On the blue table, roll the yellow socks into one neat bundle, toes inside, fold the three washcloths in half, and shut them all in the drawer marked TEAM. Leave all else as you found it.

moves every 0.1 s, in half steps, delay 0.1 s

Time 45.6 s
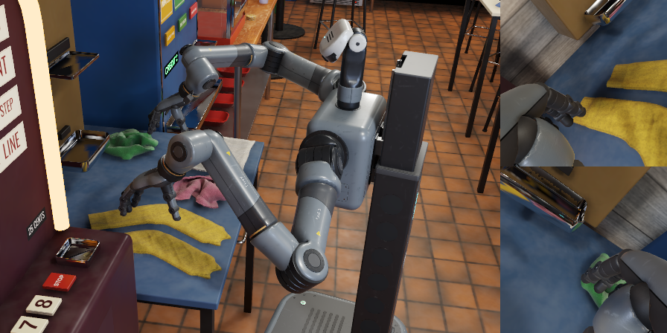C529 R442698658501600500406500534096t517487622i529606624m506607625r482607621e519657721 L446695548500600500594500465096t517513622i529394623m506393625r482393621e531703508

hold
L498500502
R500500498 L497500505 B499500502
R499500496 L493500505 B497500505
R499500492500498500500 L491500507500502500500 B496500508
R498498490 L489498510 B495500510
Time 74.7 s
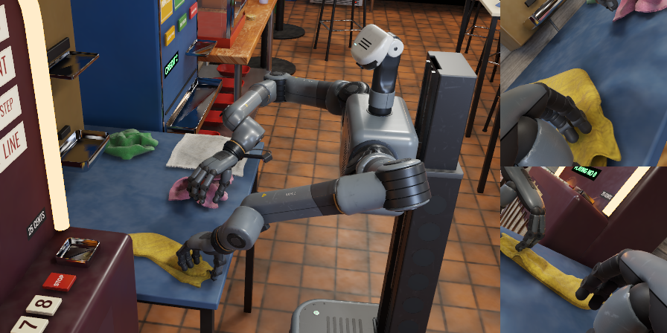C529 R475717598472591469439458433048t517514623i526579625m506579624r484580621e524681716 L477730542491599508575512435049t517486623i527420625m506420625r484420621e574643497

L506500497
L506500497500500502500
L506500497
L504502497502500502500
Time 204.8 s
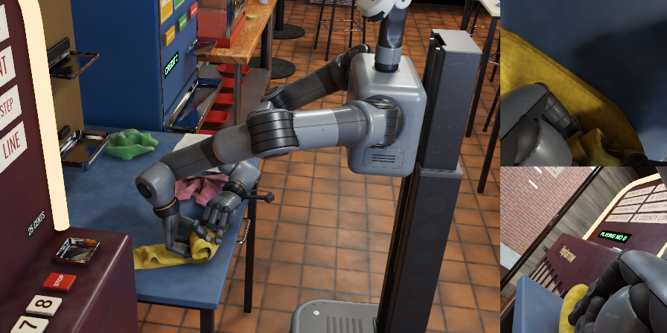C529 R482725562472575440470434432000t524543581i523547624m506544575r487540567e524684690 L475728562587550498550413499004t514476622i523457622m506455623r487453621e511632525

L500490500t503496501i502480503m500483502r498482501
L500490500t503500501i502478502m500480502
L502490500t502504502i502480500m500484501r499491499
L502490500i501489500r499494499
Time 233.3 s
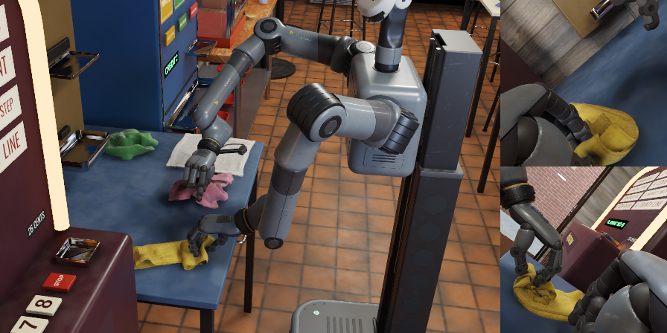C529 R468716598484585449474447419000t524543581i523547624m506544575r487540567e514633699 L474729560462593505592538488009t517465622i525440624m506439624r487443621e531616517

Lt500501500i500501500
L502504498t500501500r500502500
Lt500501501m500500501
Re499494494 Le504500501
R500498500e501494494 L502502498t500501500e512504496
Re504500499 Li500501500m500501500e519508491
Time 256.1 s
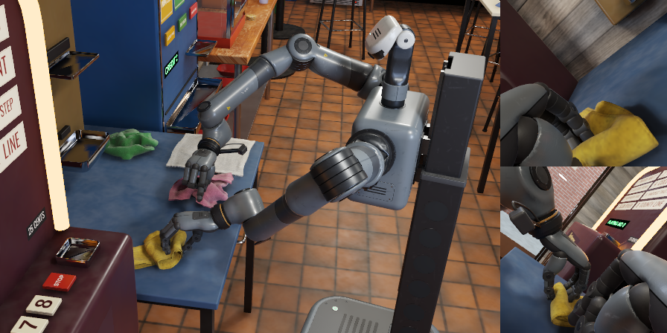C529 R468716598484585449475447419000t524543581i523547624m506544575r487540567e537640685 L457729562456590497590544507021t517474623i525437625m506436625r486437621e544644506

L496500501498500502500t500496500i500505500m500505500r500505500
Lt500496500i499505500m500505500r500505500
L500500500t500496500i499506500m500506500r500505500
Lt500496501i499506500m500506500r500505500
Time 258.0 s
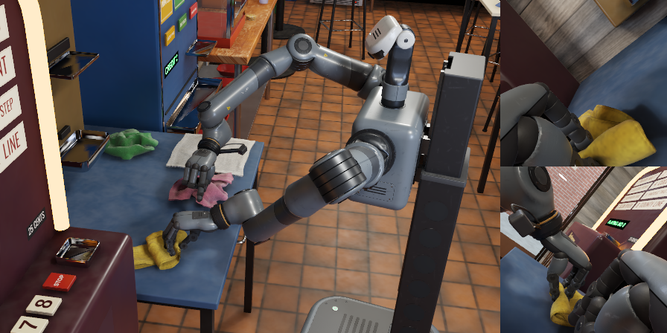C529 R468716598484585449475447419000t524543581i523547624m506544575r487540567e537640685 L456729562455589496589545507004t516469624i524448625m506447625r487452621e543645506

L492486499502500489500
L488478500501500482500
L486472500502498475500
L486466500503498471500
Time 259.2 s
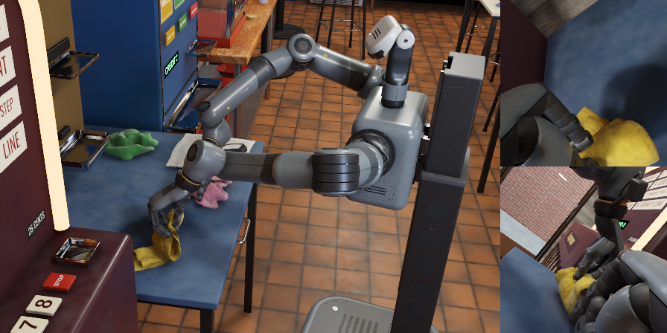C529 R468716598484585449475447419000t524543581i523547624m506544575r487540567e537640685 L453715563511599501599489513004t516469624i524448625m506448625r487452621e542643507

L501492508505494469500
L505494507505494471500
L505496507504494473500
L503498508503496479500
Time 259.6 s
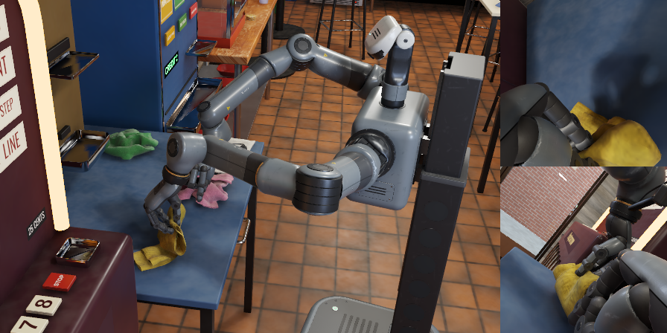C529 R468716598484585449475447419000t524543581i523547624m506544575r487540567e537640685 L455713564536593506592464516004t516469624i524449625m506448625r487452621e533655508

L503500506502498486500
L502500502501500492500
hold
hold
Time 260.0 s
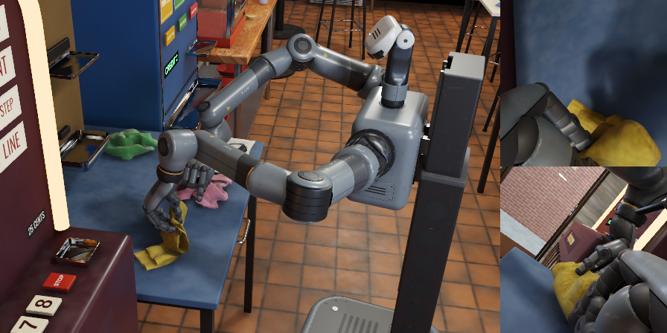C529 R468716598484585449475447419000t524543581i523547624m506544575r487540567e537640685 L455713565542590507589457516004t516469624i524449625m506448625r487452621e530658509

hold
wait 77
L496500499501496496500
L493500495503492491500
L489504492504490487500
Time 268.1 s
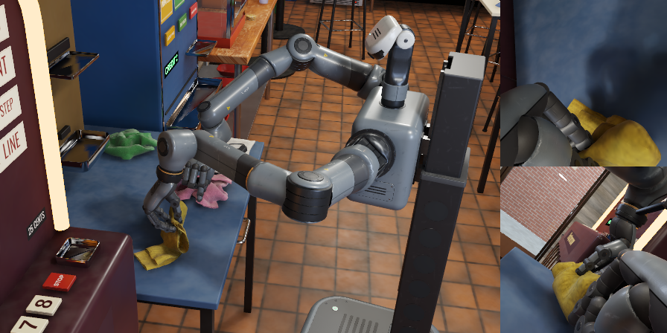C529 R468716598484585449475447419000t524543581i523547624m506544575r487540567e537640685 L455713565544590509588456518004t516469624i524449625m506448625r487452621e529660509

L484506490505488483500
L480510489507486479500
L479512485506484477500
L479514485506482477500
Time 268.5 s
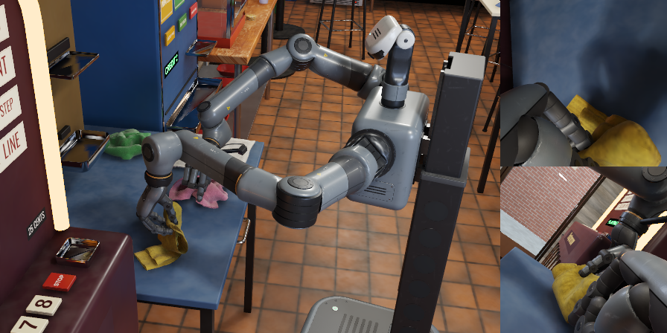C529 R468716598484585449475447419000t524543581i523547624m506544575r487540567e537640685 L451714563554582517579443524004t516469624i524449625m506448625r487452621e522666513

L479514485507482479500
L479516485507484481500
L481518485507486483500
L481520485508486485500
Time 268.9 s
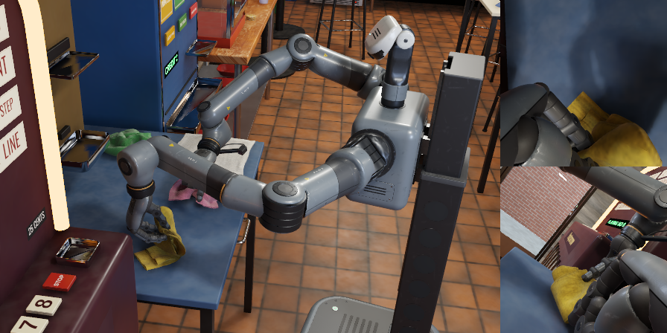C529 R468716598484585449475447419000t524543581i523547624m506544575r487540567e537640685 L447717560564571529565430529004t516469624i524449625m506448625r487452621e516671518

L481522483508486487500
L481522485506486487500
L484522486504488489500
L488518490505492491500
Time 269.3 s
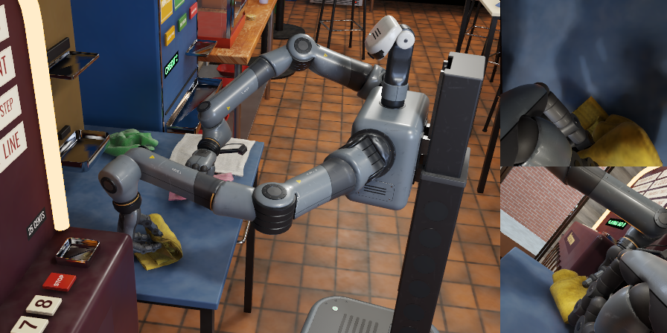C529 R468716598484585449475447419000t524543581i523547624m506544575r487540567e537640685 L443722557568562539554422531004t515469624i524449625m506448625r487452621e512675523

L493512493503494493500m500505498
L497506496502496498500
hold
hold
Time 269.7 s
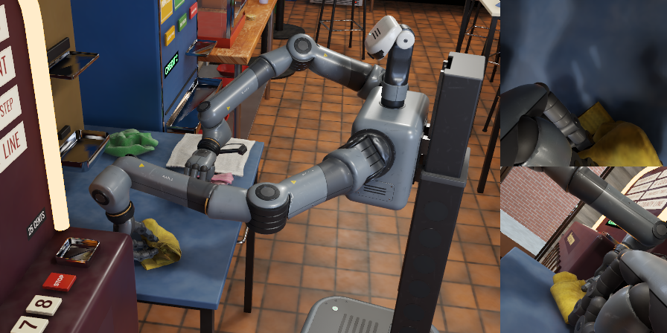C529 R468716598484585449475447419000t524543581i523547624m506544575r487540567e537640685 L441724556568559543550419532004t515469624i524449625m506448625r487452621e511676524

hold
hold
hold
hold
L500500500
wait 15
L498500498500502500500
L495502497500504498500
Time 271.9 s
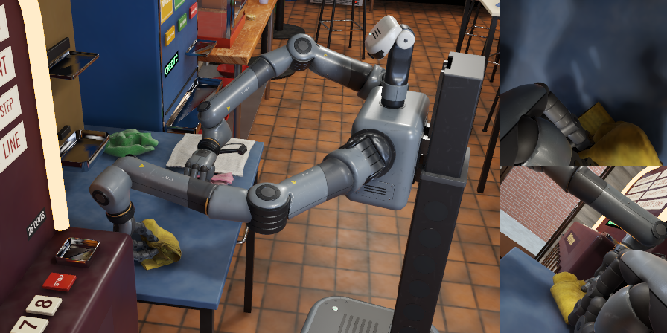C529 R468716598484585449475447419000t524543581i523547624m506544575r487540567e537640685 L441724556568559543550419532004t515469624i524449625m506448625r487452621e511676524

L491504495500506498500
L489506494500508500500
L489506494500510502500
L489504494500510500500
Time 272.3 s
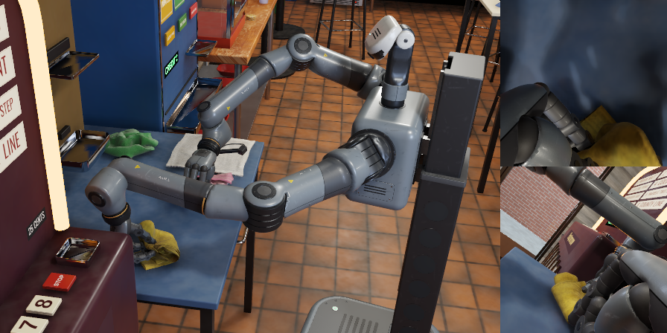C529 R468716598484585449475447419000t524543581i523547624m506544575r487540567e537640685 L440725554570558540550419529004t515469624i524449625m506448625r487452621e508677527

L491504495500508500500
L493504497
L496500499500502500500
hold
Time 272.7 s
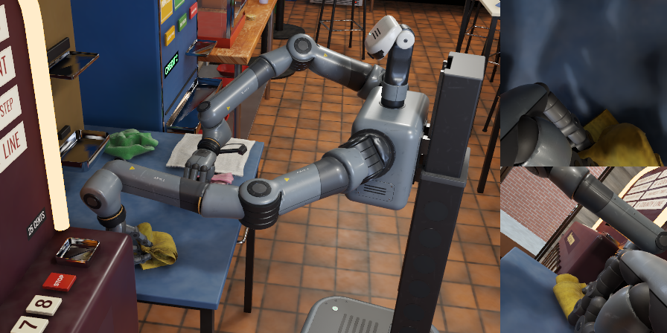C529 R468716598484585449475447419000t524543581i523547624m506544575r487540567e537640685 L437726553572558536552419526004t515469624i524449625m506448625r487452621e506677531

L502500500
hold
hold
hold
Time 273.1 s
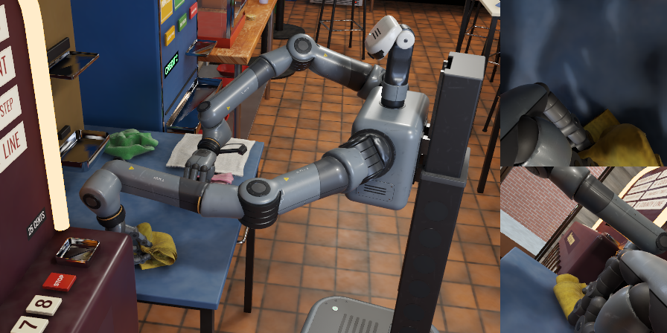C529 R468716598484585449475447419000t524543581i523547624m506544575r487540567e537640685 L437726553573558536552419526004t515469624i524449625m506448625r487452621e506677531

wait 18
L500498500
L502496502t502488497i500503499m500500499r500496500
L504494501t502502499i501486502m500488500r498482502
L504494501t501515499i502475500m500478500r498474501
L504494501t501518499i502475500m500474500r497472500
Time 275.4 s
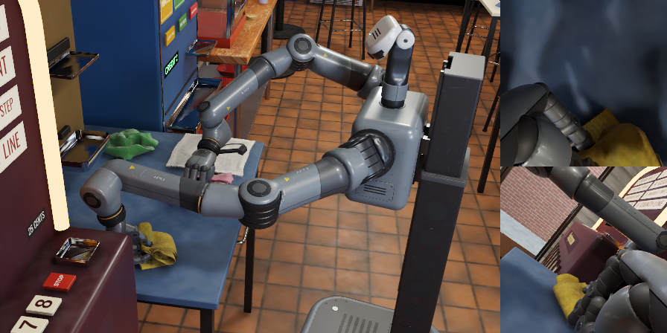C529 R468716598484585449475447419000t524543581i523547624m506544575r487540567e537640685 L438725553573559536552419526010t516469624i524444626m506442625r486442622e507677530

L503494504t500517499i502480497m500482499r498483498
L503494504t500508500i501490498
L504494501
L504494501r500499500
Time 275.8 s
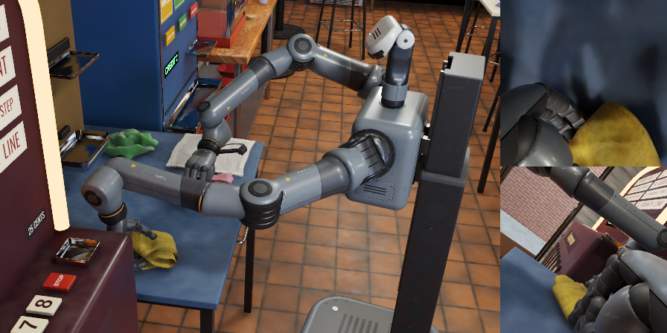C529 R468716598484585449475447419000t524543581i523547624m506544575r487540567e537640685 L438724554573558536552419526049t517487623i526421625m506420625r485421621e507677530

L504494501t500499500
L502494502
L502494502
L505494503
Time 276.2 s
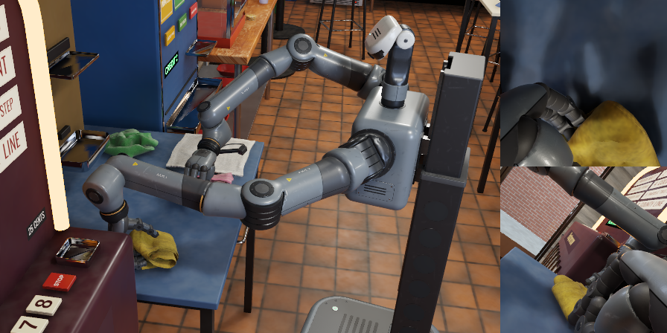C529 R468716598484585449475447419000t524543581i523547624m506544575r487540567e537640685 L439723554573558536552419526050t517487624i527420625m506420624r484420621e508676528

L505496503
L504494501
L502494500
L494494499
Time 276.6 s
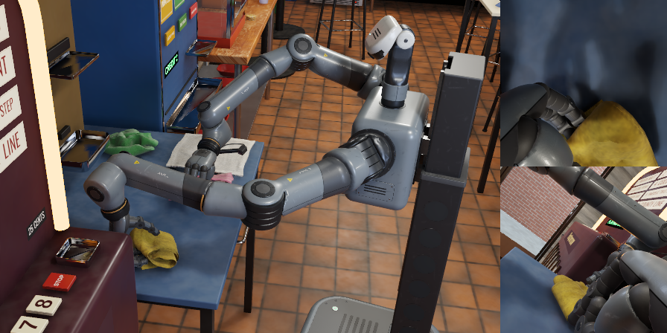C529 R468716598484585449475447419000t524543581i523547624m506544575r487540567e537640685 L440722555573559536552419526050t517487624i527420625m506420624r484420621e508676528

L487494496
L483492495
L481486495
L483478495499504504500
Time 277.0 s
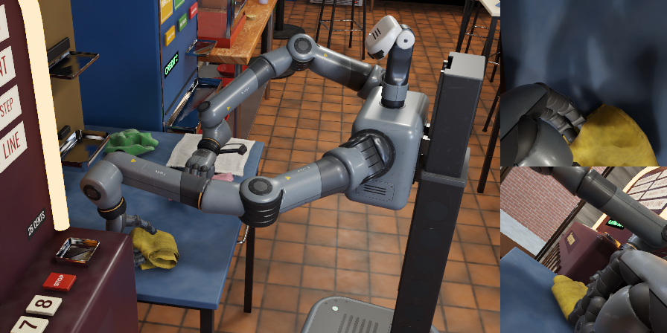C529 R468716598484585449475447419000t524543581i523547624m506544575r487540567e537640685 L438720554573558536552419526050t517487624i527420625m506420624r484420621e506675531

L487472496495508509500
L492464499494514511500
L494458501494516513500
L498472502496510511500
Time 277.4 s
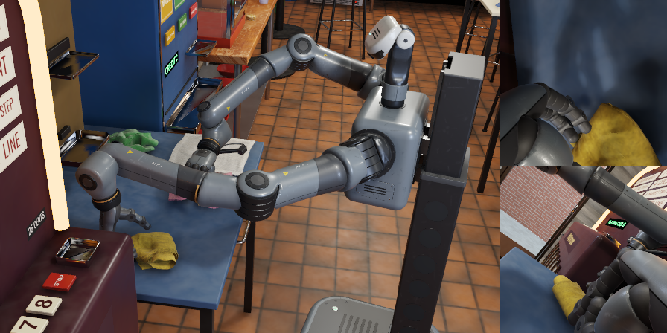C529 R468716598484585449475447419000t524543581i523547624m506544575r487540567e537640685 L434714553571564529559423524050t517487624i527420625m506420624r484420621e505672532

L500490500499504504500
hold
hold
hold
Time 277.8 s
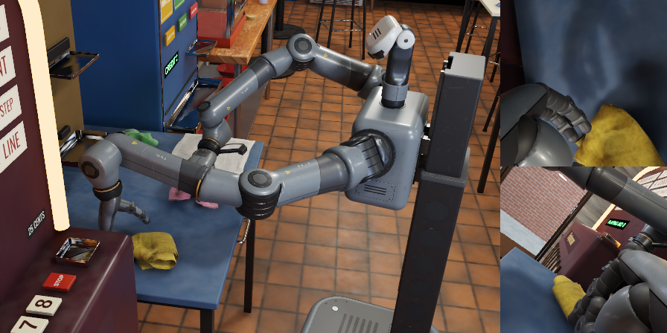C529 R468716598484585449475447419000t524543581i523547624m506544575r487540567e537640685 L434711553570567526563426523050t517487624i527420625m506420624r484420621e505672531

hold
L502500502
hold
hold
hold
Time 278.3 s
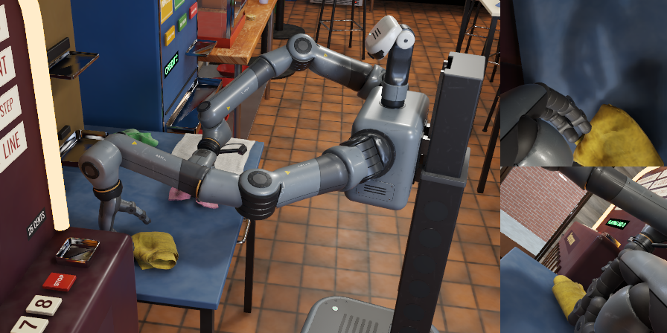C529 R468716598484585449475447419000t524543581i523547624m506544575r487540567e537640685 L434711553570567526563426523050t517487624i527420625m506420624r484420621e505672531

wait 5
R497498496498504498500
R493496491493512493500
R488496486488522488500
R483494484483530484500
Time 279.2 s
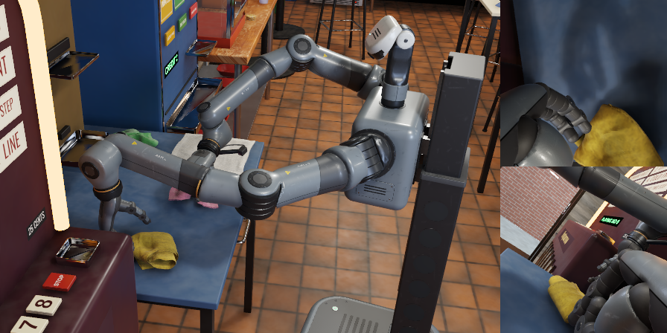C529 R467715596484584447468445423000t524543581i523547624m506544575r487540567e537641685 L434711553570567526563426523050t517487624i527420625m506420624r484420621e505672531

R477492485478536479500e497534529
R474494490477544471500e495544533
R471496497476550463500
R474498504473554456500
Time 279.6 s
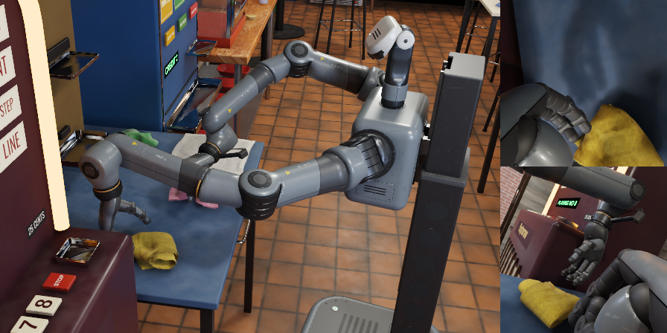C529 R461714593483577439432446450000t524543581i523547624m506544575r487540567e536650691 L434711553570567526563426523050t517487624i527420625m506420624r484420621e505672531

R480502515473556448500
R486508527474556441500
R497512535475554435500e509570545
R510516547479552430500e513566546
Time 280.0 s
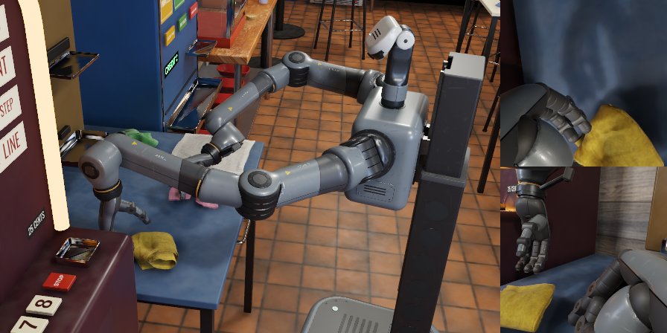C529 R458715597488572431403478493000t524543581i523547624m506544575r487540567e537662701 L434711553570567526563426523050t517487624i527420625m506420624r484420621e505672531

R519518558487546429500e519554544
R529516568496534434500e520540539
R534508586511522444500e522522539
R533494606529508455500e525490541
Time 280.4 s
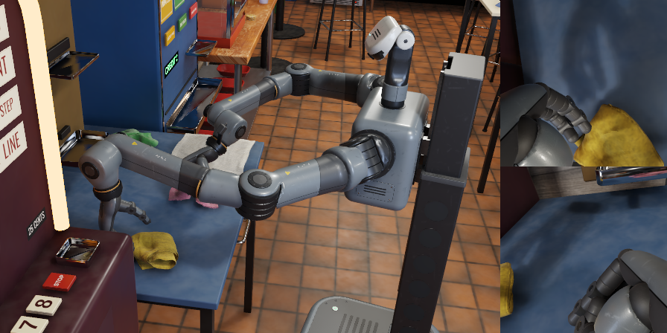C529 R464718612504572430406526521000t524543581i523547624m506544575r487540567e542671710 L434711553570567526563425523050t517487624i527420625m506420624r484420621e505672531

R531478629546492468500
R525458642555478479500
R518440639554470485500e524424525
R516432625549470488500e523422515
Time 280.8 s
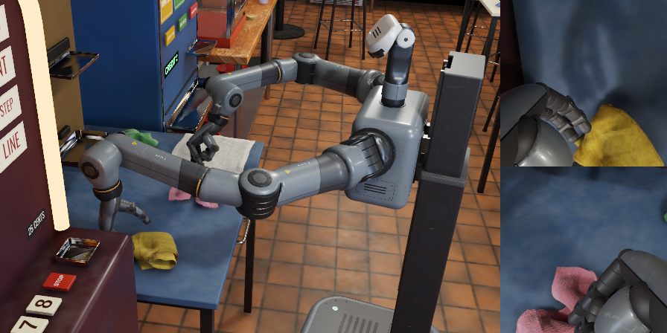C529 R470712638522587456409534523000t524543581i523547624m506544575r487540567e545664716 L434712553570567526563425523050t517487624i527420625m506420624r484420621e505671531

R517430607543472489500e522430509
R518434586533476491500e519438503
R517442568525480492500
R514454552519486495500
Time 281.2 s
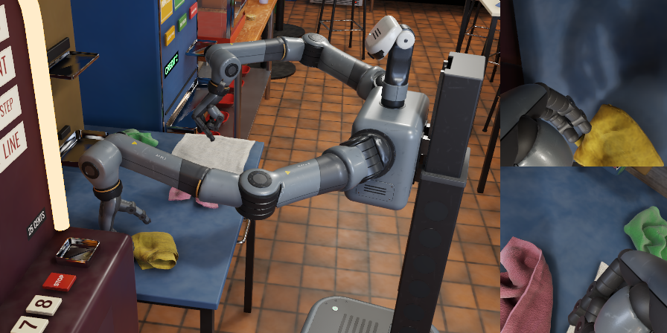C529 R475699661534593486408536515000t524543581i523547624m506544575r487540567e550649719 L434711553570567526563426523050t517487624i527420625m506420624r484420621e505672531

R509472533512490496500
R504486515
hold
R500500500502500500500
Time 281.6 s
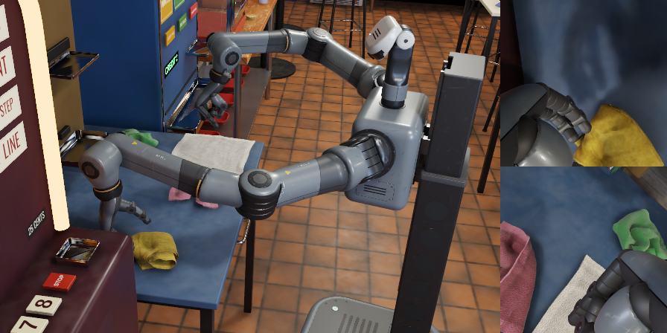C529 R476693667537593494408537512000t524543581i523547624m506544575r487540567e553645720 L434711553570567526563426523050t517487624i527420625m506420624r484420621e505672531

hold
hold
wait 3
R500500502
hold
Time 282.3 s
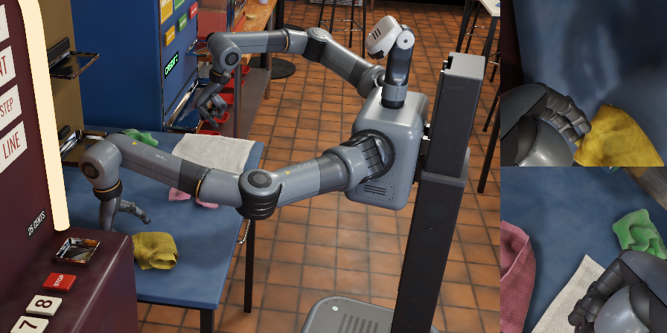C529 R476693667537593495408537512000t524543581i523547624m506544575r487540567e553645720 L434711553570567526563426523050t517487624i527420625m506420624r484420621e505672531

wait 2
Rt500501502i500503501
Rt499499516i502517504m500501511r500499505
Rt496482537i503534505m500510531r500501524
Rt494453540i505551500m500538546r499527549
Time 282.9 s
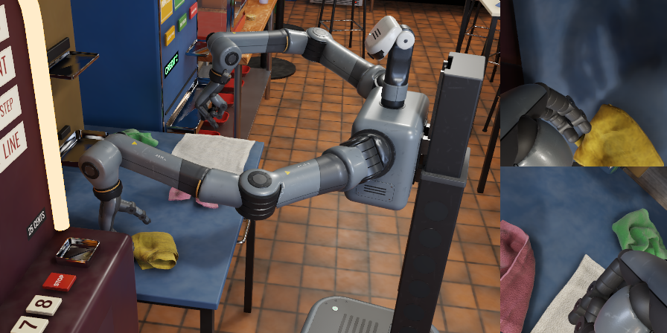C529 R476694667537593495408537512000t523544589i524554626m506544581r487540570e553645720 L434711553570567526563426523050t517487624i527420625m506420624r484420621e505672531

Rt495449526i504541498m500559537r496554549
Rt497460507i502525496m500553518r495564529
Rt499480498i501512496r497538509
Rm500511499r498517498
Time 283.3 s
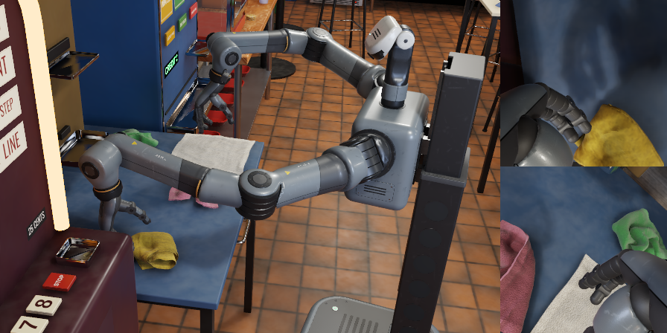C529 R476694667537593495408537512086t518495624i528599626m506596625r484586623e553645720 L434711553570567526563426523050t517487624i527420625m506420624r484420621e505672531

Rr499508498
hold
L505492505498502502500
L513478516497506507500
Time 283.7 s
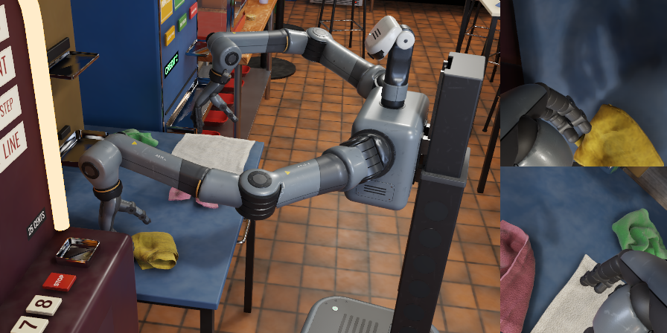C529 R476694667537593495408537512096t517487622i529602625m506607624r482606621e553645720 L434711553570567526563426523050t517487624i527420625m506420624r484420621e506672531

L521460529496510513500e523480466
L531446540497514519500
L541444552495518521500
L545450566494520523500
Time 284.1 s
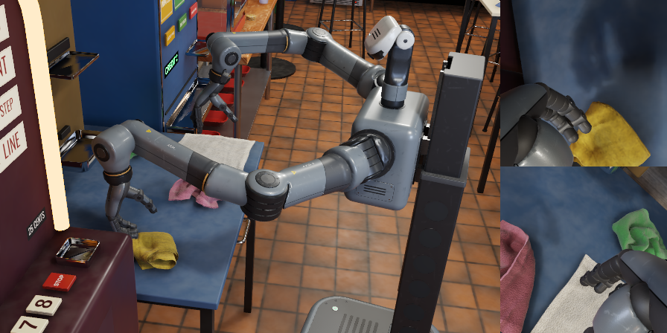C529 R476694667537593495408537512096t517487622i529602625m506607624r482607621e553645720 L438704558565574519571432520050t517487624i527420625m506420624r484420621e510668525

L546462574496522523500
L546476576499520518500
L549484579500518514500
L550488583500520512500
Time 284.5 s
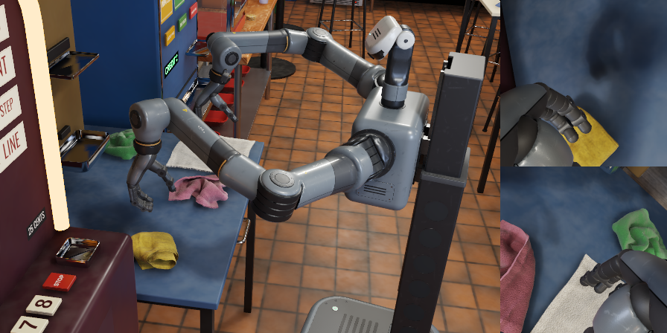C529 R476693667537593495408537512096t517487622i529602625m506607624r482607621e553645720 L450696575552585506585447509050t517487624i527420625m506420624r484420621e516665519

L548490587500520512500
L549492591500518512500
L547494590502518512500e483500519
L544496584502518510500e478502526
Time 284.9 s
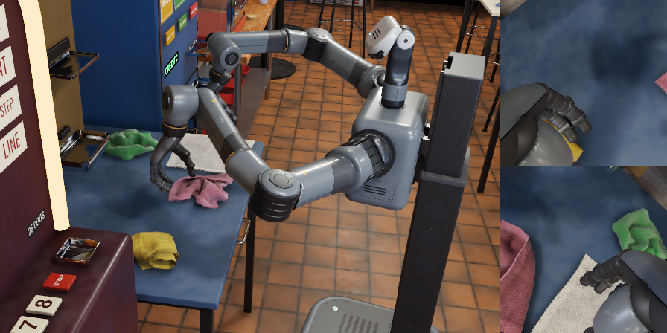C529 R476694667537593495408537512096t517487622i529602625m506607624r482607621e553645720 L459694591545589500589455499050t517487624i527420625m506420624r484420621e514665521

Re500494498 L538496573499514508500
L527498556501510506500
L516500534501506504500
L508500513
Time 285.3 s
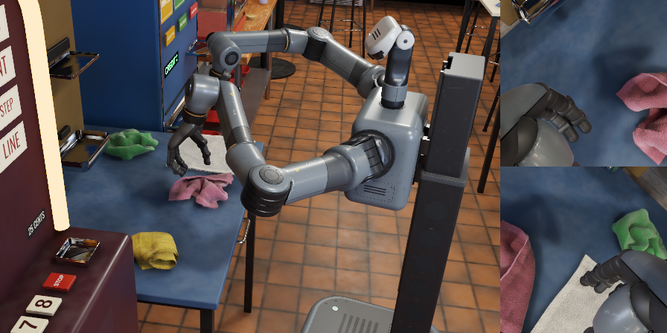C529 R476693667537593495408537512096t517487622i529602625m506607624r482607621e553644720 L468693607538592495592462488050t517487624i527420625m506420624r484420621e509666527

hold
L500500500
hold
hold
hold
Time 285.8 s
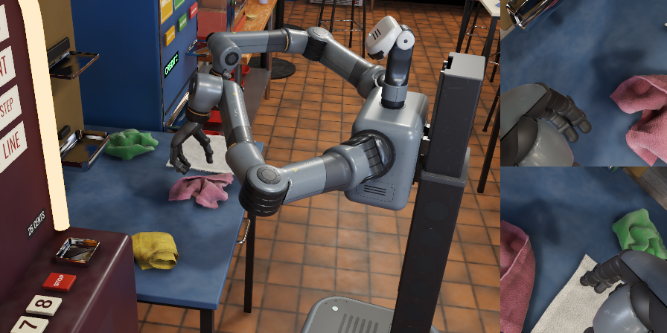C529 R476694667537593495408537512096t517487622i529602625m506607624r482607621e553644720 L468693608537593495592462488050t517487624i527420625m506420624r484420621e508666527

L498500498
hold
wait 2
R507504493501502506500t500505501i500497500m500494500r501494500 L495502505500500502500t500494500i499506500m500505500r501506500
R514508484504506512500t500510502i499491500m500488500r501488500 L487506508501500504500t500489500i499511500m500511500r501511500
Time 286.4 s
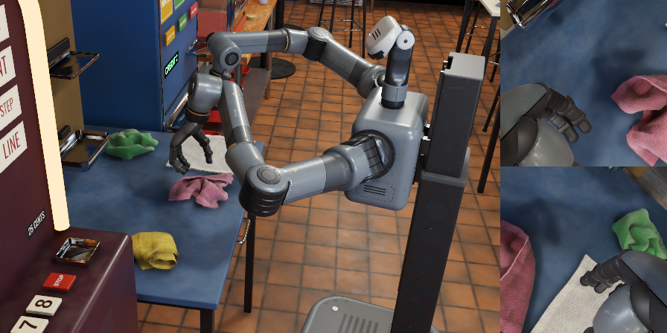C529 R476694667537593495408537512096t517487622i529602625m506607624r482607621e553644720 L468694608538593495592462488050t517487624i527420625m506420624r484420621e508666527

R522512474505508517500t500511501i499490499m500487500r501487500 L480510513501500506500t500495500i500502500m500501500r500505500
R529516469506510523500t500513500m500487500r501488500 L472512517501500508500t501485497i499507498m500504499r500505500
R533522464508512527500t500512500i499494499m500487500r501487500 L469516519502500510500t500499500i500503500m500503500r500503500
R534522462509514531500t500512500i499490500m500488500r501488500 L469518521502500510500t500498500
